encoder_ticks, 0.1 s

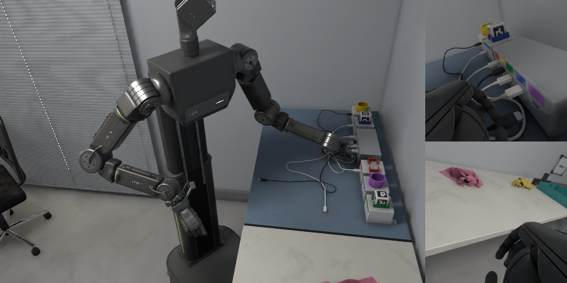R joints -31 42 -20 124 0 -41 64, 315 -196 106, 6 34 -94, 98 -17 0, 10, tips 14 23 91, 14 56 92, 5 37 62, -8 34 55, -18 33 50. L joints -3 20 22 70 -26 -70 128, 321 595 33, 32 30 -90, 68 -74 -1, 6, tips 16 -25 91, 16 -50 92, 6 -38 52, -9 -36 47, -18 -35 43. Torso joints 930. Base. Camera 1139 -626 1152, -69 43 -58, 58 81 -9
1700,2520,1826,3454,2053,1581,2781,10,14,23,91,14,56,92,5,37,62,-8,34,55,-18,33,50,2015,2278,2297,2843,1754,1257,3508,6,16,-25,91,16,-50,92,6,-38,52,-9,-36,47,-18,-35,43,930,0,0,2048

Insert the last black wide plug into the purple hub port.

1700,2520,1826,3454,2053,1581,2781,10,14,23,91,14,56,92,5,37,62,-8,34,55,-18,33,49,2017,2279,2296,2838,1750,1262,3513,0,16,-32,89,17,-43,88,6,-38,52,-9,-35,47,-18,-35,43,930,0,0,2048
